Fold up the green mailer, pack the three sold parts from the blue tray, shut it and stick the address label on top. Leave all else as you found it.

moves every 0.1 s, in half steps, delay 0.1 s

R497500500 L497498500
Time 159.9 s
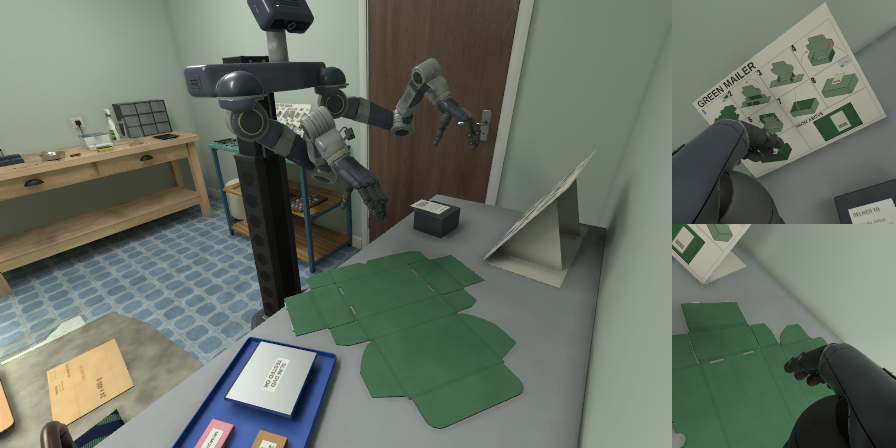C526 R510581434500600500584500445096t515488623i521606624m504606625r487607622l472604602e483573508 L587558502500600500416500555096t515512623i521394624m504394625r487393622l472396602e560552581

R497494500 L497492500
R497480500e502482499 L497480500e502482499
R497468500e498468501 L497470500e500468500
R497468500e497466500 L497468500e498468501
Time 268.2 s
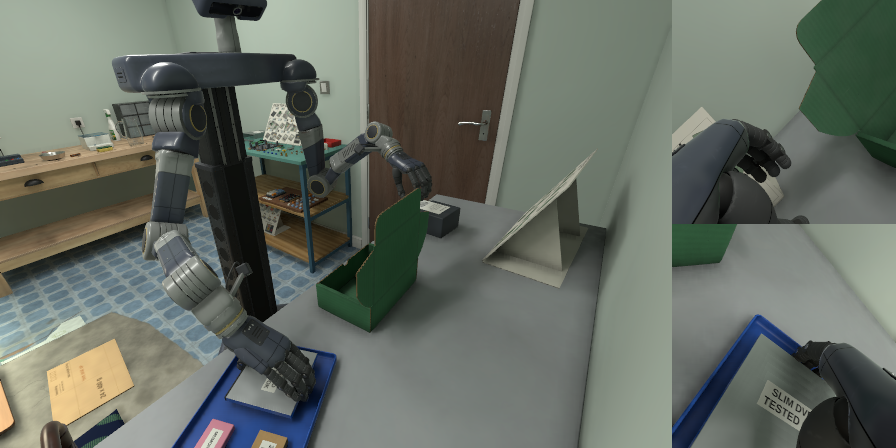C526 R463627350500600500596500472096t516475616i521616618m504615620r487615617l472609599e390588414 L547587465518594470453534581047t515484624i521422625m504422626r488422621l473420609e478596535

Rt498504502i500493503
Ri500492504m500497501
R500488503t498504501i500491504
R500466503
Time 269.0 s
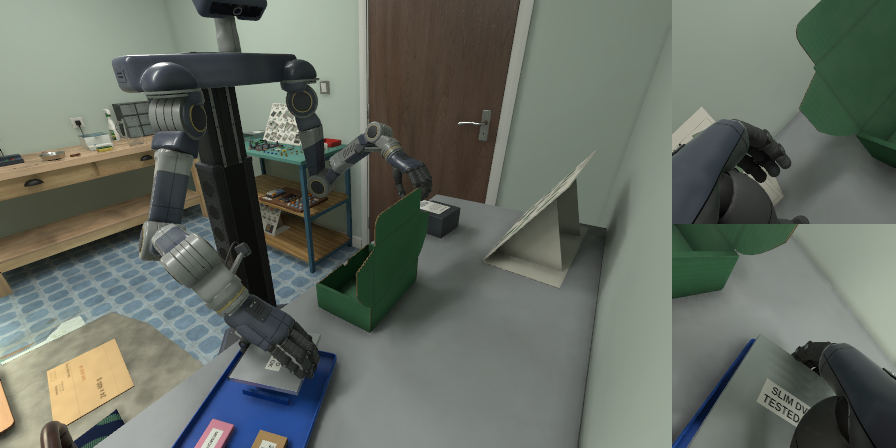C526 R467614355500600500598500480096t516478617i521617618m504615620r488615617l472608600e390586410 L547587465518594470453534581047t515484624i521422625m504422626r488422621l473420609e478596535

R536444548500474500500t497506502i499487505r501493502
R530456545500474500500
R521470537500472500500t497508503i500486505m501494501
R515482526500466500500
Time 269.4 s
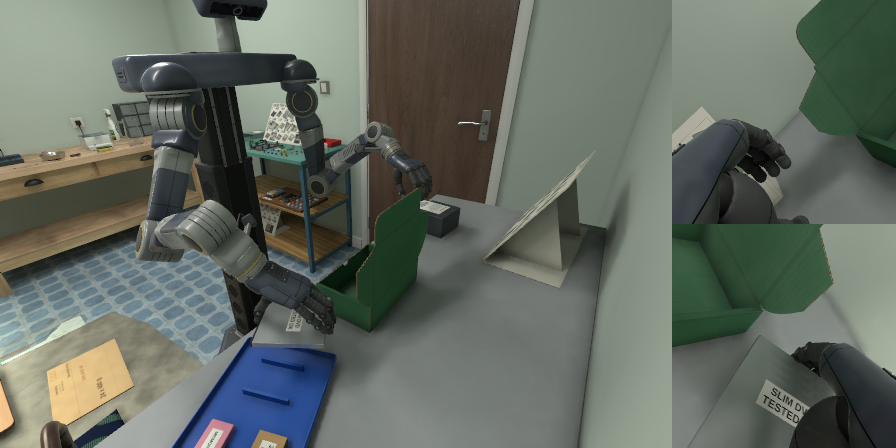C526 R474604365500600500600500501096t516477617i521616618m504614620r488614617l472608600e393583406 L547587465518594470453534581047t515484624i521422625m504422626r488422621l473420609e478596535

R511488520500464500500t497510503i499485505m501493501e506478469
R508492519500464500500t497512504
R506494518500462500500
R508496519502462499500t497513504i499484505m500493502r500493503
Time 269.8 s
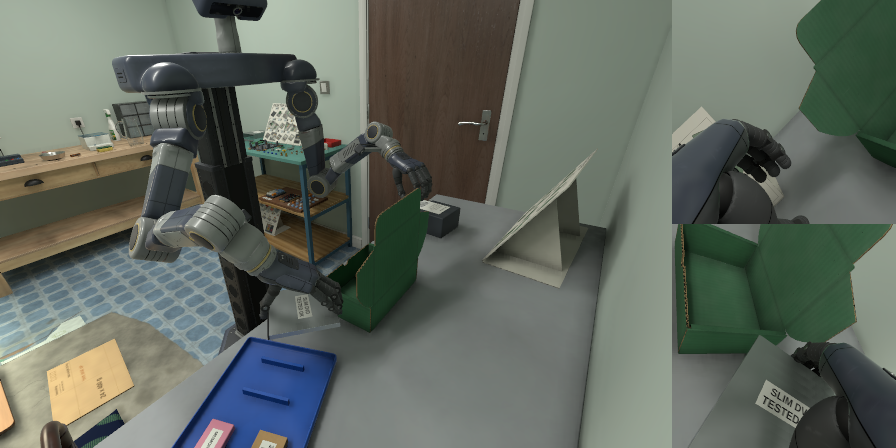C526 R476602369500600500596500530096t515477617i521615619m504614620r488614617l472608600e395579400 L547587465518594470453534581047t515484624i521422625m504422626r488422621l473420609e478596535

R508496519502464499500
R508498519500464500500t498515505i499483506m500492502r500492503
R509500521500462500500
R512500521500462500500t497517505i500482505m500491501r501491503
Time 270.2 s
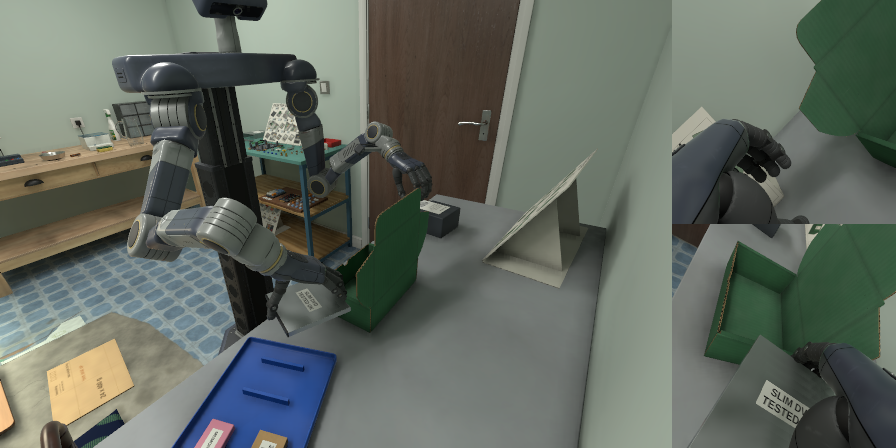C526 R478603373500600500583500556096t516477617i521615619m504614621r487614618l472608600e398575396 L547587465518594470453534581047t515484624i521422625m504422626r488422621l473420609e478596535

R512498521500464500500
R513498523500464500500t497519505i500481505r501491503
R520500532500468500500
R530502545500478500500e526490495
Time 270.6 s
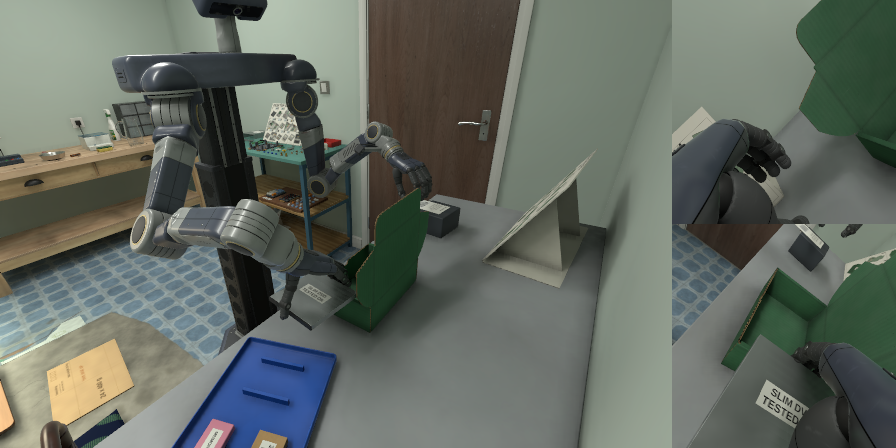C526 R482603378500600500565500576096t516477617i521614619m504613620r488613618l472608600e405572393 L547587465518594470453534581047t515484624i521422625m504422626r488422621l473420609e478596535

R543502558500488500500t496517505m501491502r501490503
R557502572
R566504580
R570504582
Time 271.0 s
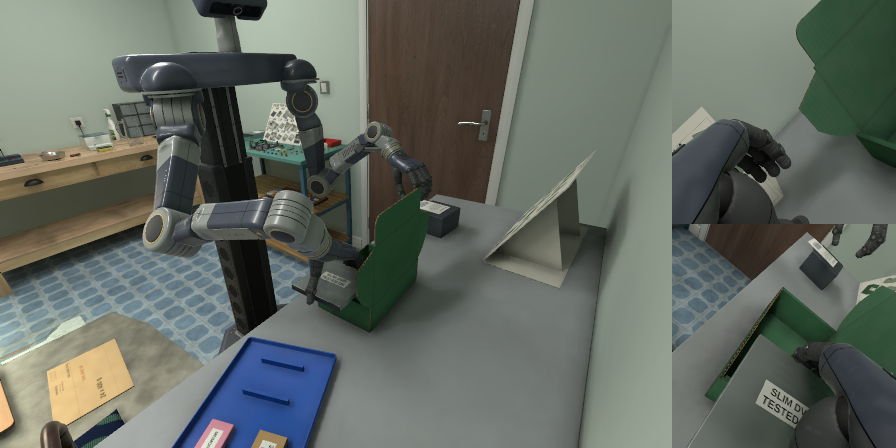C526 R494604393500600500560500580096t516477617i521614619m504613621r488613618l472608600e412572395 L547587465518594470453534581047t515484624i521422625m504422626r488422621l473420609e478596535

R569504581e547498511
R566504580e547494511
R557502569e543496512
R541502552e534496511
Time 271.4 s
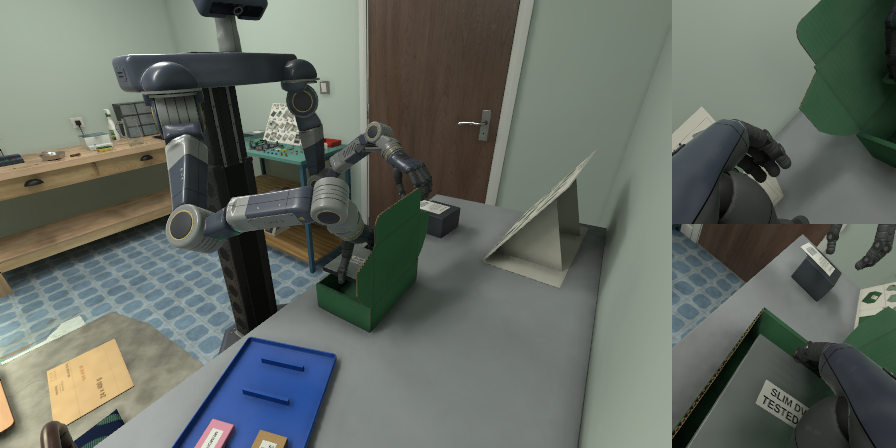C526 R509605410499600500561500580096t516477617i522614619m504613621r488613618l472608600e423572397 L547587465518594470453534581047t515484624i521422625m504422626r488422621l473420609e478596535

R524500530
R509498511
hold
hold
